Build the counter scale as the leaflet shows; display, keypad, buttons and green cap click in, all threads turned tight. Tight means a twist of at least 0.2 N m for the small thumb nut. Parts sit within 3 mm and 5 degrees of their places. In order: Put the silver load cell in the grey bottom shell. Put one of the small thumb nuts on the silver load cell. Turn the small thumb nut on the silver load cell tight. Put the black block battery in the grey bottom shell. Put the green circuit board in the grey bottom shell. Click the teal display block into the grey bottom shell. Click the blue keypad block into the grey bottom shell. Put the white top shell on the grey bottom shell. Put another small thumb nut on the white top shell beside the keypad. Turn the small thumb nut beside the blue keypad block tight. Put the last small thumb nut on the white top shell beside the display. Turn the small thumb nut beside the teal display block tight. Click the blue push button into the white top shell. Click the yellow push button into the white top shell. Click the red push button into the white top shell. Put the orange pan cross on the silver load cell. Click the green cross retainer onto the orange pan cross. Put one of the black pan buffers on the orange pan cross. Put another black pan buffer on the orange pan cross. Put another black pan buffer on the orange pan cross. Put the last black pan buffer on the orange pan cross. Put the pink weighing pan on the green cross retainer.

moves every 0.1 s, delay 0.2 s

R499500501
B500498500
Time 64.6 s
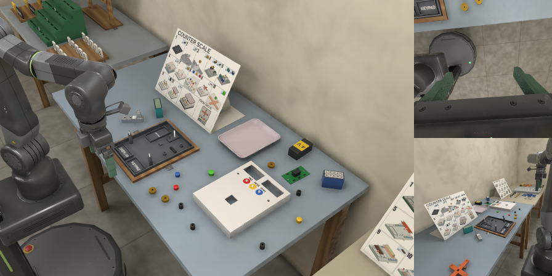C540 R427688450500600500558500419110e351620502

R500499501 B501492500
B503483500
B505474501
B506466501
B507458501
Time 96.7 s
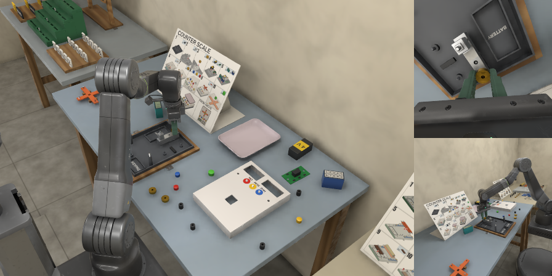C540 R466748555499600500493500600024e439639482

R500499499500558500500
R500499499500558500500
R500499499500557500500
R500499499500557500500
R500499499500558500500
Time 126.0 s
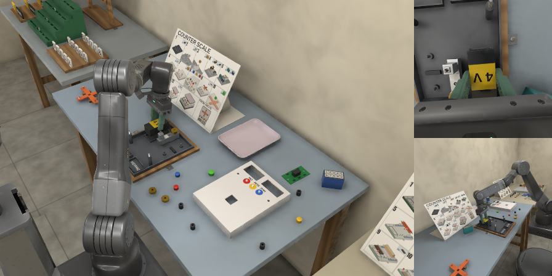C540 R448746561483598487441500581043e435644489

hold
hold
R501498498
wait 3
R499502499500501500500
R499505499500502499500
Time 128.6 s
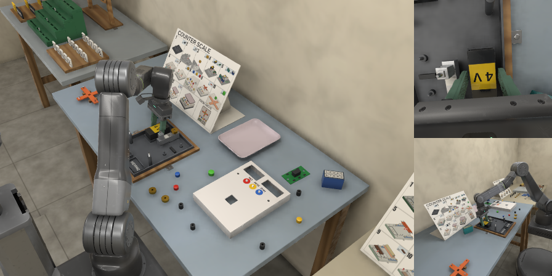C540 R448751560483598488442501582053e436646491

R520451491502516498490
R535459484501520498500
R548476478501520498500
R555490475501520498500
R557496474500520497500
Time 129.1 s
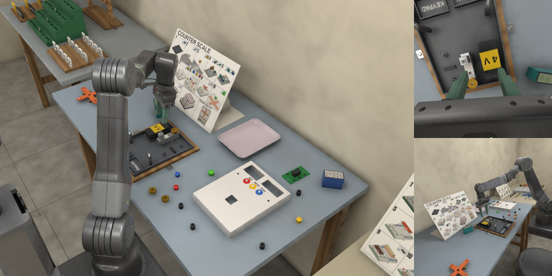C540 R456732557484598493460500592053e438638480

R557499474500520497500
R557500474500519497500
R557499473500519497500
R557499473500520497500
R558499473500520497500
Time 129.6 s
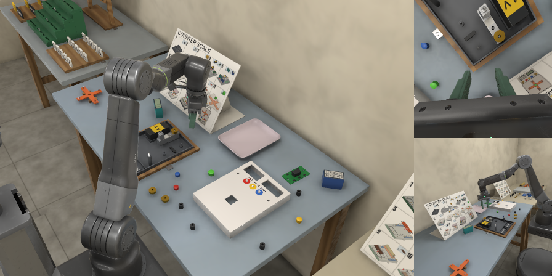C540 R486730544486599499496500600043e450634472

R558500473499520497500
R557500474499520497500
R557499474499520497500
R557499473499519497500
R557499473499519497500
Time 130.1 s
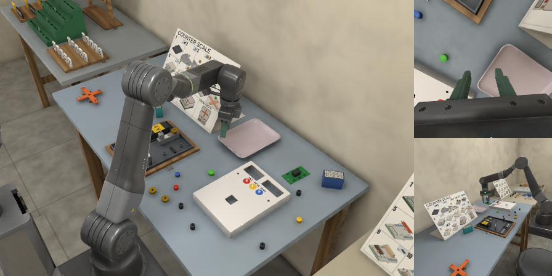C540 R518730531491600503532500595043e462636468

R557500473498520497500
R557499473498520497500
R557500473498520498500
R557501473498519498500
R555507474498519498500
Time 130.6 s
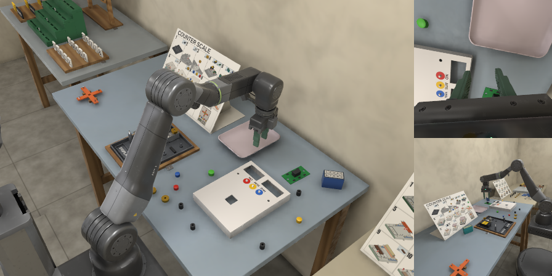C540 R549730517496600502564500577043e477642467

R550515476498517498500
R537525482499511498500
R522530489
R509524495
R503516498
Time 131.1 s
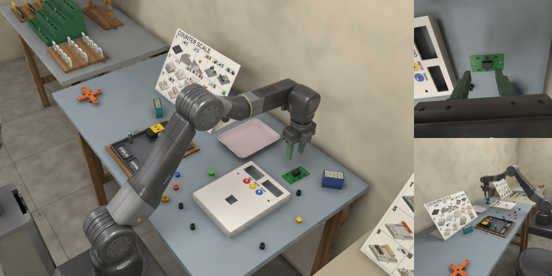C540 R576736504499600500584501554043e495654466

R500507500
hold
hold
hold
hold
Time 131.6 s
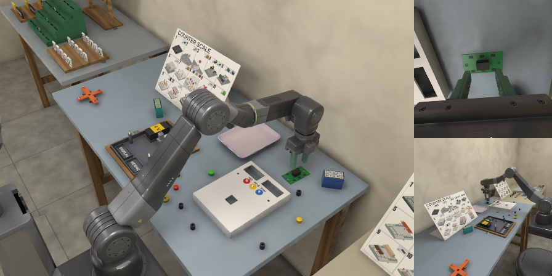C540 R579744503500600500585500553043e498658467

hold
R498500501
hold
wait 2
R499507499
R499515499
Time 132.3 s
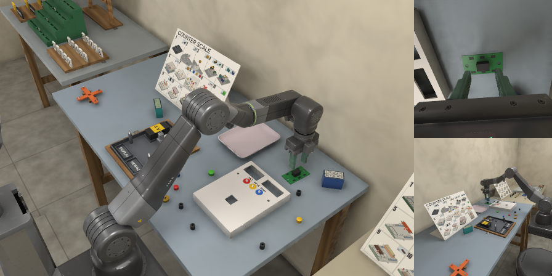C540 R578745504500600500585500553043e498657467

R500524499
R500526499
R499519499
R499509500
R499502500
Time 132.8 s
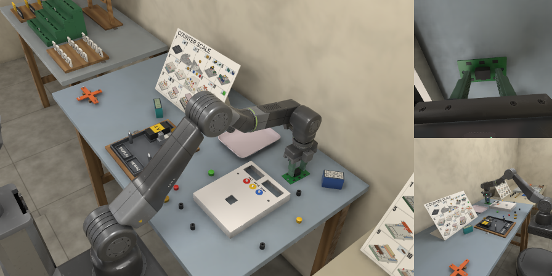C540 R579755503500600500585500553043e500660469

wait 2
R499499500500500500460
R499499500500500500460
R499499500500500500460
hold
R500499499500500500473
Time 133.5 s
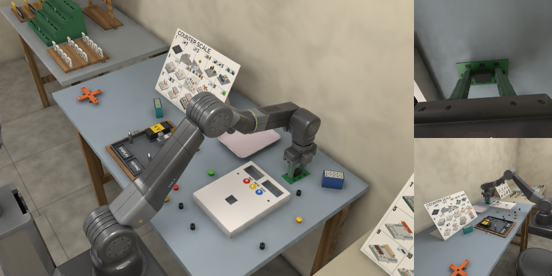C540 R578756504500600500585500553038e500661469

hold
hold
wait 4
R498485500
R494470501
R480458505
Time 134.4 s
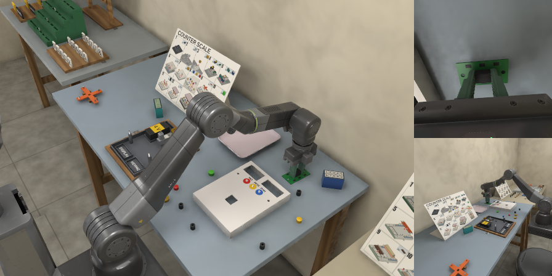C540 R579756503500600500585500553027e500661469

R464458510500499500500
R449469515
R439486518500499500500
R435496519
R435499519500499501500
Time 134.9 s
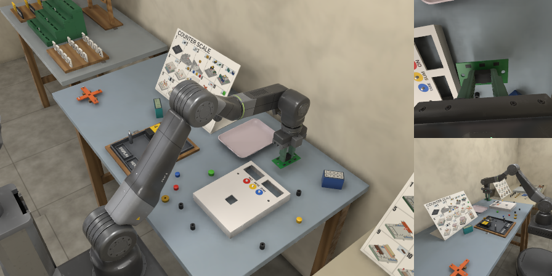C540 R565739507500600500584500554027e488648466

R435499519500499501500
R435499519
R435499519500499500500
R435500518
R435499519500499501500
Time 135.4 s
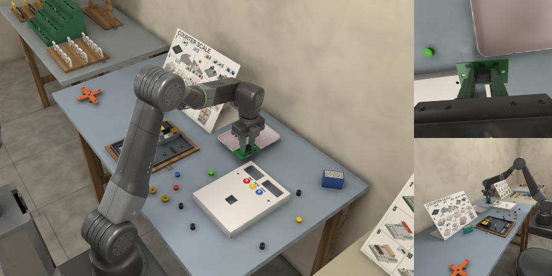C540 R530738518500600500583500555027e467636466

R435499519500499501500
R435499519
R435500518500499500500
R436501518
R438504518501499501500
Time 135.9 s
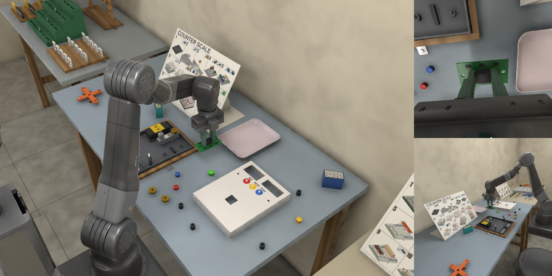C540 R496738528500600499583500556027e449630464

R449512514501499501500
R463519510
R480520505
R492515502
R499508500
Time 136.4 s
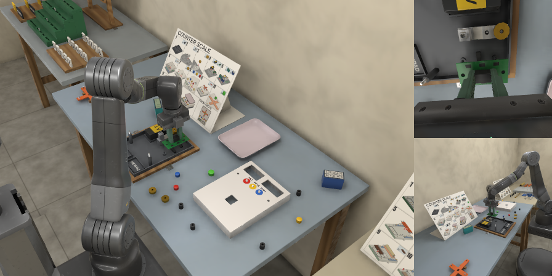C540 R467743536500600500582500558027e438630467

R500502499
hold
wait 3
R501499498
hold
hold
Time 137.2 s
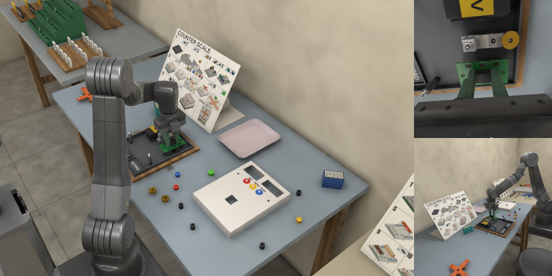C540 R465748537500600500582500558027e438631470

hold
R500503499
R500507499500499500500
R500507499
R500505499
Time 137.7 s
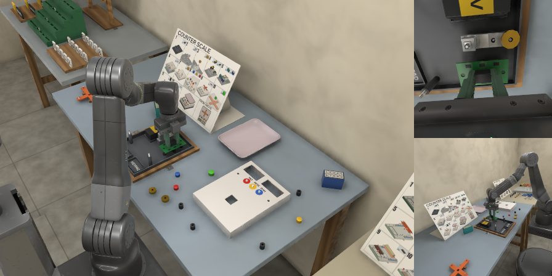C540 R465749537500600500582500558027e438631470

R500505499
R500505499
R500506499
R500506499
hold
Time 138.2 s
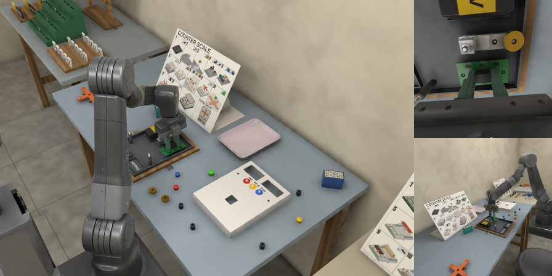C540 R465752537500600500581500559027e438633472

hold
hold
hold
R500499499500500500510
hold
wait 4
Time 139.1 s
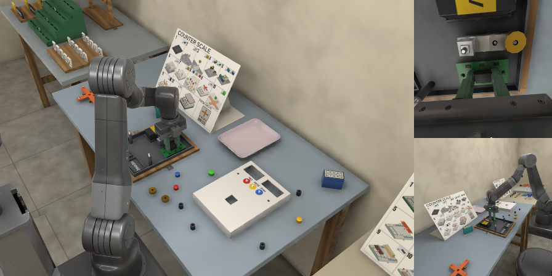C540 R465753537500600500581500559037e438633473

R500497499
R500489499
R500477500500501500500
R497464509500504500500
R493458520500508500509
R489466536500510500500
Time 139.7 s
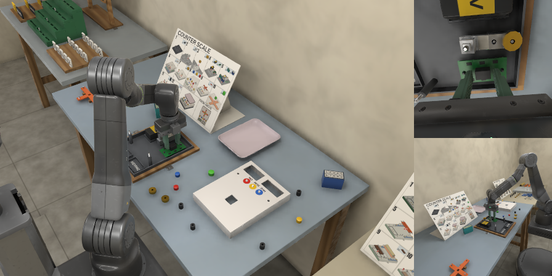C540 R465749537500600500581500558037e438632470

R485480547500510500500
R483493554500510500500
R483498555500510500500
R484500554501509500500
R483500554501509500500
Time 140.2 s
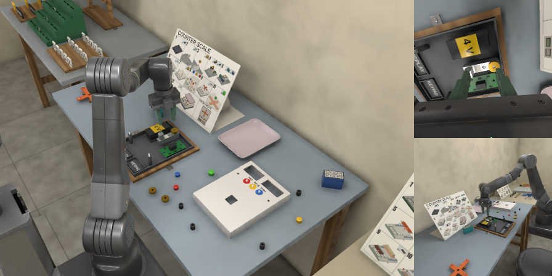C540 R458735557500600499590500544046e435636477

R483499554501510500500
R483500553501510500500
R486501546501507500500
R488502537501504501500
R492503525501502501500
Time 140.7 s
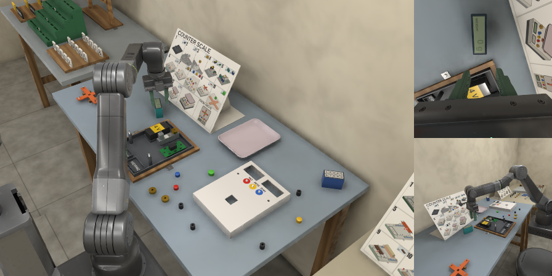C540 R449735587500600499596500527046e431653499

R496504514500501500500
R498502505
hold
hold
hold
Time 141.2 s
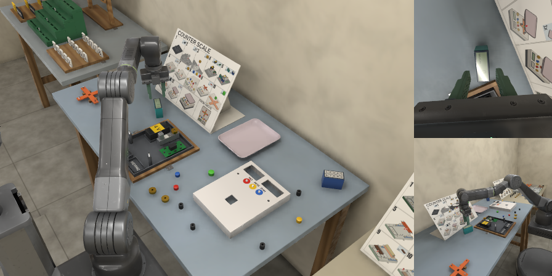C540 R446737599500600499597500523046e430665509

R500507498501501500500
R500514498501502500500
R500518498
R500519498
R500519498
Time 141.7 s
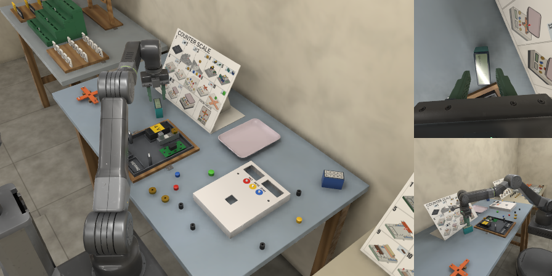C540 R446741599500600500598500521046e430665509

R500517499
R500512499
R500507499
hold
hold
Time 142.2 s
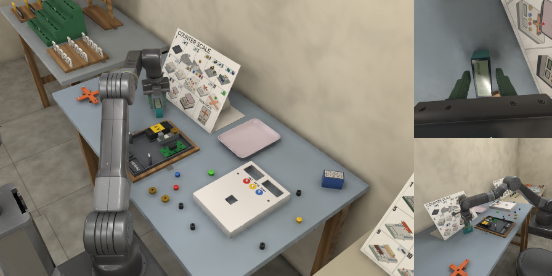C540 R446750599500600500598500521046e430668510

R499498498500500500460
R499498498500500500460
R500499499500500500460
R500499499
hold
R500499499500500500471
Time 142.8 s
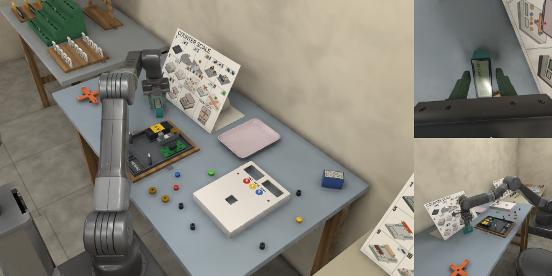C540 R446750599500600500598500521046e430668511

hold
hold
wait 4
R499486498
R499472498500498500500
R499455497500496500500
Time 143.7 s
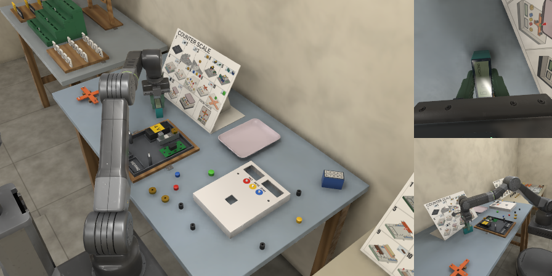C540 R446750599500600500598500521029e430668511

R498447493500494500500
R492447480500493500500
R485456466500492500500
R480472454500492500500
R477486448500493500500
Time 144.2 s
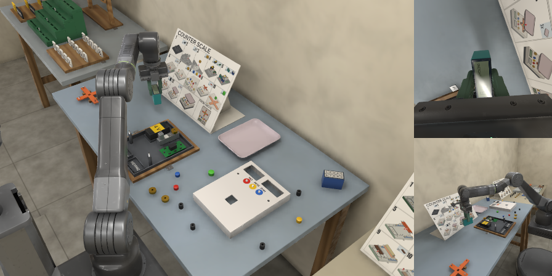C540 R444729596500600500596500529029e429659504

R476495445500493500500
R475498444500493500500
R476499444499493500500
R476499444499493500500
R476502445500492500500
